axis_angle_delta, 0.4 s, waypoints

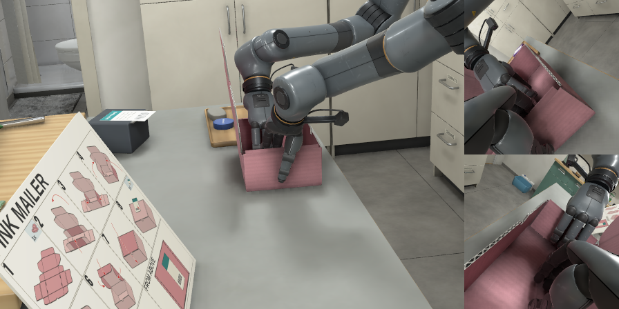R 472 -40 799, 1 0 -100, -4 100 0, 22, tips 17 27 123, 25 66 125, 6 66 125, -14 66 121. L 462 96 813, 21 -1 -98, -2 100 -1, 20, tips 16 -29 122, 25 -66 124, 6 -66 123, -14 -64 121. Base. Camera 555 1355 1321, 0 -94 -35, -100 3 -7

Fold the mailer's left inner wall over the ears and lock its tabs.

right position: 0.0 -0.1 -1.3; rotation: 0.96 0.16 0.22 0.8; gripper: 1.9; thumb: -0.1 0.3 0.1; index: 0.0 0.1 0.1; middle: 0.0 0.1 0.0; ring: 0.0 0.0 0.0
left position: 0.3 0.5 -0.5; rotation: -1.00 0.08 0.00 6.6; gripper: 0.1; thumb: 0.3 -2.0 -0.7; index: -0.1 1.4 -0.4; middle: 0.0 0.5 -0.1; ring: 0.0 0.4 -0.1
base: 0.0 0.0 0.0
